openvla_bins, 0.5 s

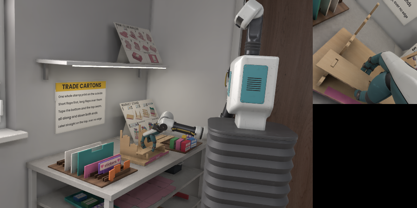R -47 264 1698, -4 98 20, -86 -14 49, 40, tips 16 16 124, 24 71 126, 7 71 125, -10 43 56, -22 42 51. Base. Camera 575, 6 -99 -15

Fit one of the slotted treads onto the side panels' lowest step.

128 128 128 128 128 128 145 127 102 132 129 146 131 129 143 131 128 128 129 128 127 129 128 128 128
